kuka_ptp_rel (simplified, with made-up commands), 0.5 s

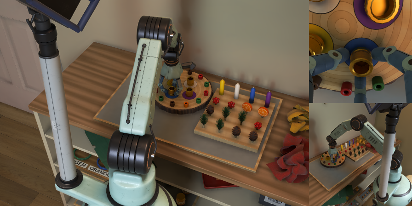R joints -14 44 84 -2 45 -170, 553 138 63, 1 0 -100, -100 -8 -1, 36, tips 0 -26 146, 23 13 146, -23 13 147. Torso joints 296. Base. Camera -690 -456 1258, 64 35 -68, 45 -89 -4

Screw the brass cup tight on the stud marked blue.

PTP_REL {A1 0.02, A2 0.02, A3 -0.04, A4 0.07, A5 0.05, A6 1.94}
GRIP(27.4)
SET_thumb({thumb_x 0.0, thumb_y 3.5, thumb_z 0.0})
SET_index({index_x -4.1, index_y -2.0, index_z 0.0})
SET_middle({middle_x 4.2, middle_y -1.9, middle_z 0.1})
